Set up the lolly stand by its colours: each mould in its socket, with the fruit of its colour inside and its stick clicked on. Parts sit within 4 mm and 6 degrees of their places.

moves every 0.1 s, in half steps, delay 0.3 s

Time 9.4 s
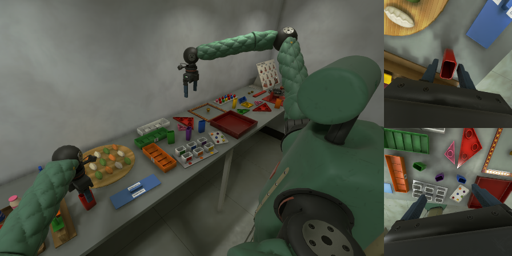C533 R503602506500600500544500590110e629525508 L397662365500600500584500446046e437598244

L500496498500500500476
hold
L502498499
L502498499
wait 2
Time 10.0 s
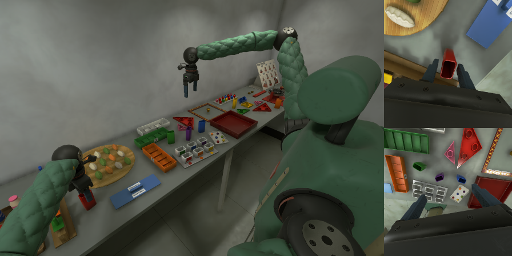C533 R503603506500600500544500590110e629525508 L397662365500600500584500446027e437598245

L502484499500500500494
L504458499
L517430508500502500500
L540412524500504500500e492464525
Re479498501 L566418544500508500500e489464537
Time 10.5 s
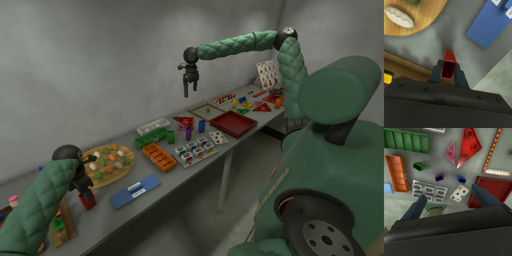C533 R503603506500600500544500590110e629525508 L397660365500600500584500446027e437597245

L585438559500510500500e487476548
Re482508498 L597466568500510500500e486492560
L604476575500512500500e484490570
L603500569500512498500e485502574
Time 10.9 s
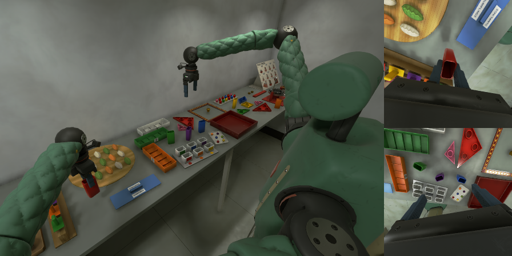C533 R504603506500600500544500590110e629524508 L407643372500600500582500442027e436589250

L606500574500512498500
L605506571500512500500
L605508571500512500500
L605508571500512498500
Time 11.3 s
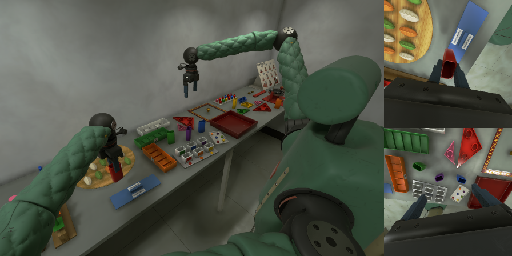C533 R503603506500600500544500590110e629525508 L427640386500600500577500436027e434587260

L605508571502512499500e495502593
L605508571502510500500e498504598
L607506572500512500500e502508607
L606508574500512500500e507510612
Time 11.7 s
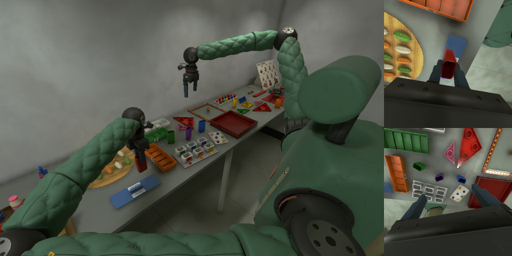C533 R503603506500600500544500590110e629524508 L450642402500600499571500429027e431588278

L606508574500512498500e511510611
L603506571502510499500
L601506569502510500500
L587506557
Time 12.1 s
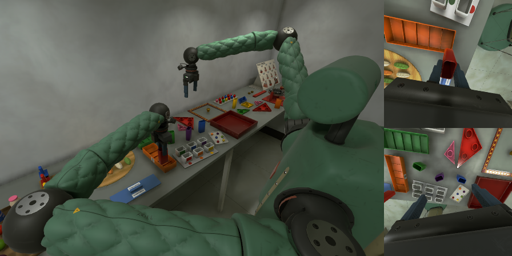C533 R503603506500600500544500590110e629524507 L476645421500600499564500423027e433587306

L566504544500504500500
L539500526
L515498508
hold
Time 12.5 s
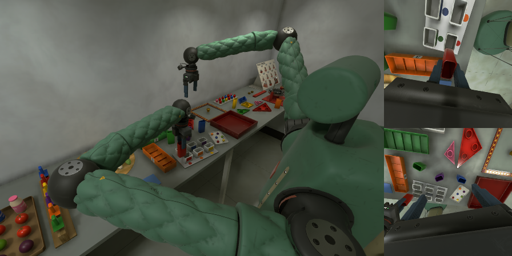C533 R503603506500600500544500590110e629524507 L494646433499600499559500419027e436588322

hold
hold
hold
L502496499
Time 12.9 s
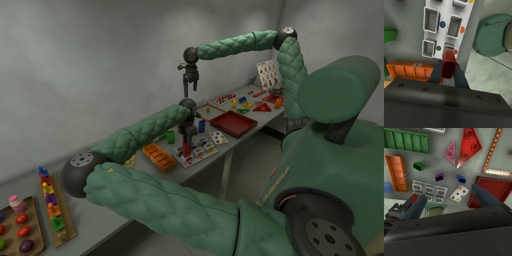C533 R503602506500600500544500590110e629524507 L499647437500600500558500419027e438589327

hold
hold
hold
L503516497
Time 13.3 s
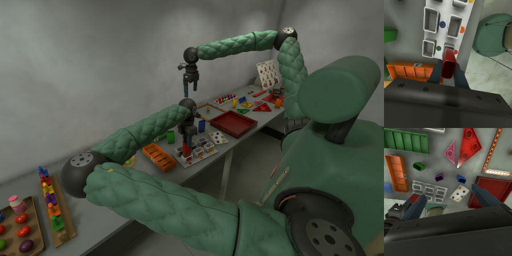C533 R503603506500600500544500590110e629524507 L500647437500600499558500419027e438588327

L502536499
L500542498
L500538498
L501534496
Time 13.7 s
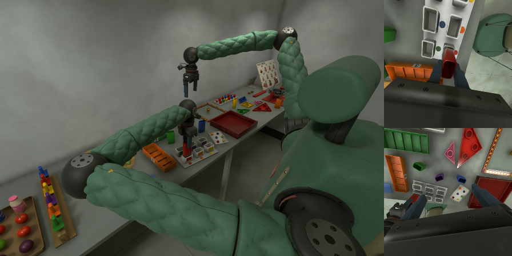C533 R503602506500600500544500590110e629524507 L500651437500600500558500419027e438591328

L503524497
L502510499
L500500498
L500498498
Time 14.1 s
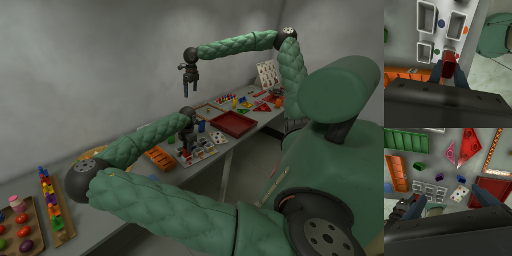C533 R503603506500600500544500590110e629524507 L500659437500600499558500419027e438595328

hold
R501496496500500500460 L500498498500498500519
R501496496500500500460 L501496496
R500496498500500500460
hold
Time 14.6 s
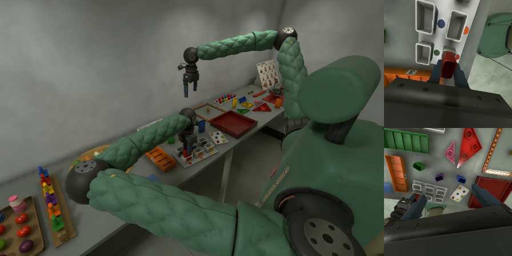C533 R503602506500600500544500590110e629524507 L500659437500600499559500419027e438596328

R503496497
hold
hold
R501496496500500500460
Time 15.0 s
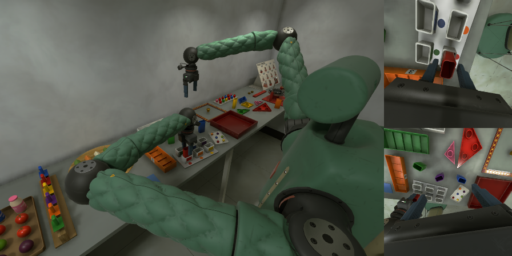C533 R503602506500600500544500590110e629524507 L500659437500600499559500419046e438596328

R500496498500500500469
hold
hold
hold
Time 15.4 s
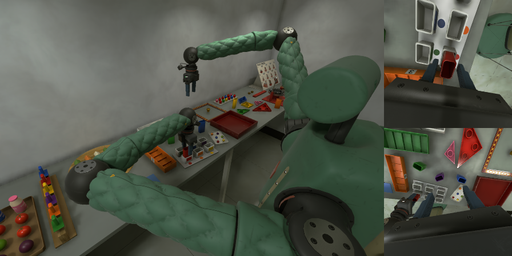C533 R503602506500600499544500590056e629524507 L500659437500600499559500419046e438596328

R507498497 L500492498
R524504510 L501468496
R547508525 L496438493
R578514543 L478414480500492500500e492454472
R598520554 L454410461500482500500
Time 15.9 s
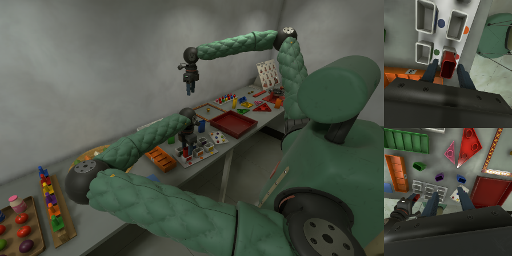C533 R504603506500600500544500590046e631525508 L499658437500600499559500419046e438594328

R606524557 L425430442500470500500
R606522557502498499500 L408462429500462500500
R591518550 L411484432500462500500
R576516542 L425492444500468500500
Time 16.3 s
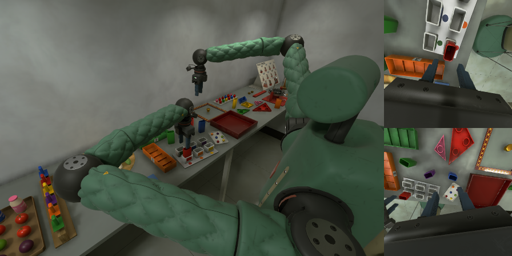C533 R522607517500600499544501590046e651540512 L492641432500600500566500425046e435584316

R569514539 L435494452500474500500
R556512532 L451494462500480500500
R543506520e519564508 L467494472500484502500
R538504515e515554506 L471494475500486502500
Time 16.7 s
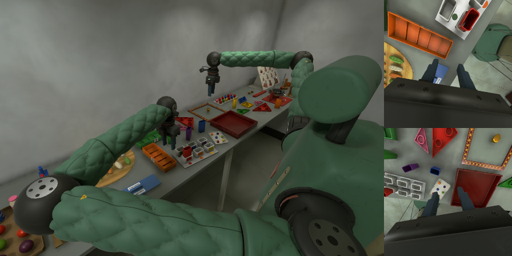C533 R538611526500600500543500590046e665556515 L476638420500600500582500443046e433584301

R536504514e515520497 L472494477500488500500
R534502514e514488491 L473494475500488500500
R532500512500498500500e517474488 L473496475500490500500
R532502512500498500500e518468486 L473496475500490500500
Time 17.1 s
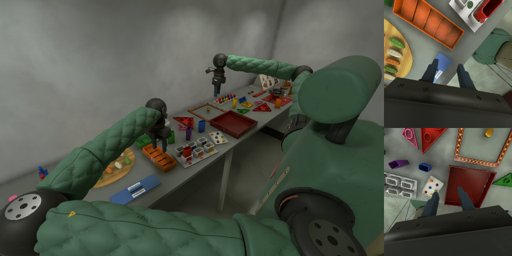C533 R549614532500600500543500590046e674576516 L466637413500600500590500456046e432584290

R542506522e523458479 L462494469500484500500
R560512532 L444492458500476500500
R573514538 L432492447500470500500e502500447
R586516547 L420490438500466500500e504496437
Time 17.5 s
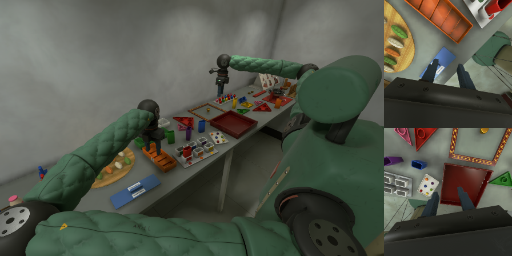C533 R555616536500600500542500591046e681565510 L459637408500600500593500464046e432584283

R596520553 L408490429500462500500
R605522559502498500500 L397490423500456502500
R603522559 L397488423500456502500
R605522559 L399488423500458500500
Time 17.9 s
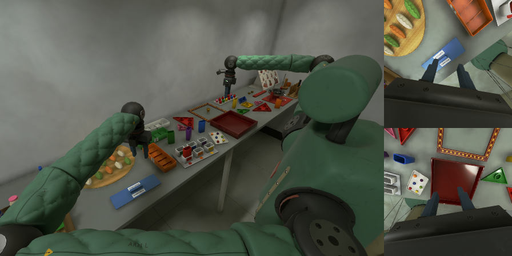C533 R569619544500600500542501591046e689555502 L446636398500600500599500483046e432583272

R607524562 L397490423500458500500e512498449
R607522560500498498500 L397490423500456502500
R606522557 L399488423500456502500
R605522559 L399490421500458500500
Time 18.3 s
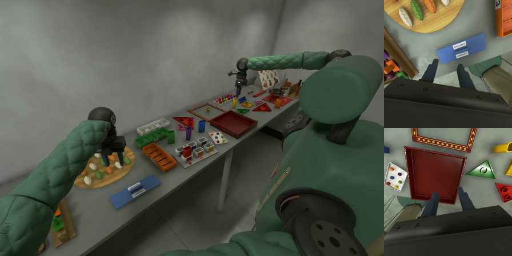C533 R596626559499600500541500591046e701547489 L420634380500600500598500520046e435584253

R603522559 L399490423500458500500
R605524559 L397490423500462502500e506498481
R605522559 L404490426500470502500e505496487
R607522560500498500500 L420490436500480500500
